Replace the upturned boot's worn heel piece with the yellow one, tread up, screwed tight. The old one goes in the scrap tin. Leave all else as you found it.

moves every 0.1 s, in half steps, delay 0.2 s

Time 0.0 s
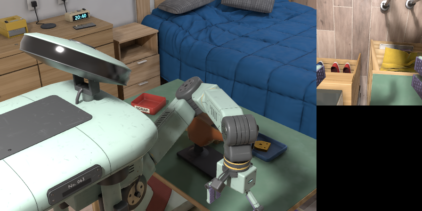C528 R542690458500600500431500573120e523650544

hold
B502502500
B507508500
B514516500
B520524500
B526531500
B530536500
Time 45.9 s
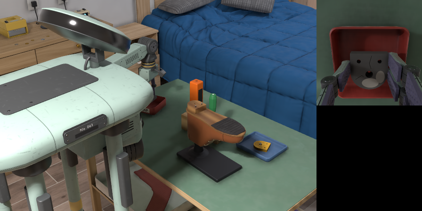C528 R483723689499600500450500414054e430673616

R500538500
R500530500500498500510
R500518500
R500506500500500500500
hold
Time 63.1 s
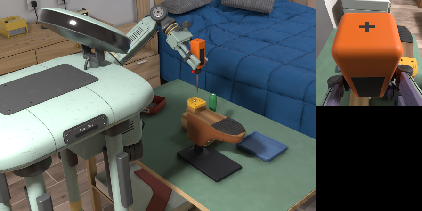C528 R533649620559556442430500428041e434666616

R497458397
R497476397
R494494417
R495502437
R496504467
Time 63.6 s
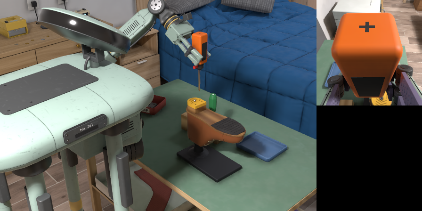C528 R533638594559556442430500428041e428661612

R498502488
hold
hold
R489502514
R479506528e483510495
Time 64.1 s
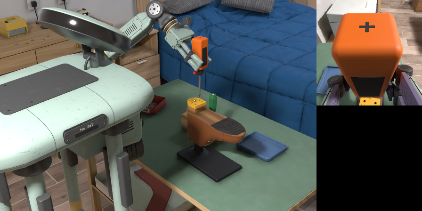C528 R532639588559556442430500429041e427662612

R477516526
R487522516
R495524507
R497520503
R497520500
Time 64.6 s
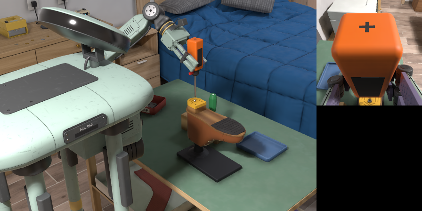C528 R528642593559556442430500429041e424666611

R500518500
R501518502
R503520500
hold
hold
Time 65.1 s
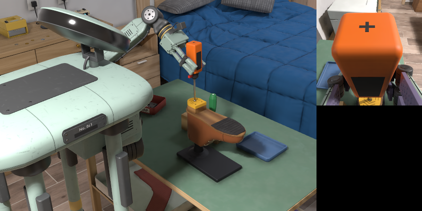C528 R528644593560554442430500428041e423668611

hold
hold
R503520500
hold
hold
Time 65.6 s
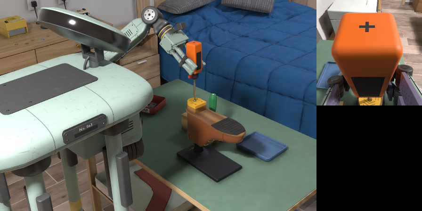C528 R528644593560554442430500428041e423668611

R503520500
hold
hold
R503520500
hold
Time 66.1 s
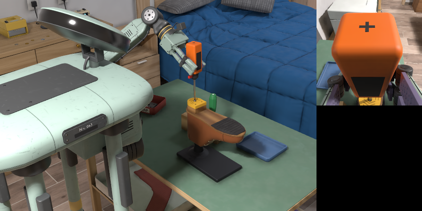C528 R528645593560554442430500428041e423668611

hold
hold
R503520500
hold
hold
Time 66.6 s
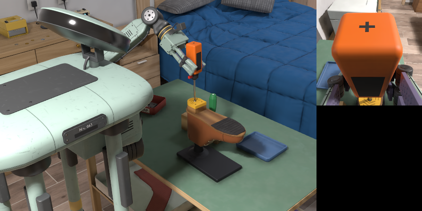C528 R528645593560554442430500428041e423668611

hold
R503520500
hold
hold
hold
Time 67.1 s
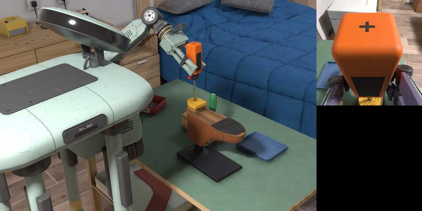C528 R528645593560554441430500428041e422669611

R504520499
hold
hold
R503520500503500503500
hold
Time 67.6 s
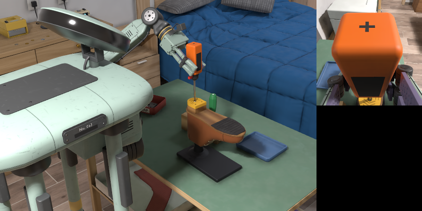C528 R528645593560554442430500428041e423668612

hold
hold
hold
hold
hold
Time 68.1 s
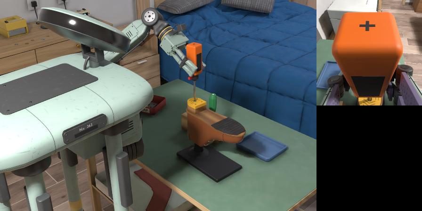C528 R528646593560554442430500428041e422669611

hold
hold
hold
hold
hold
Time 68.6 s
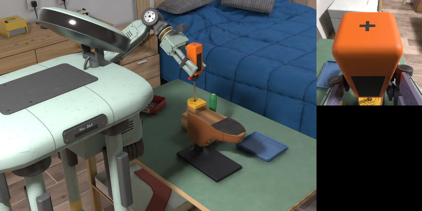C528 R528646593561555443432499427041e422668611

hold
hold
R501518502
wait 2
R502506499
R502496496
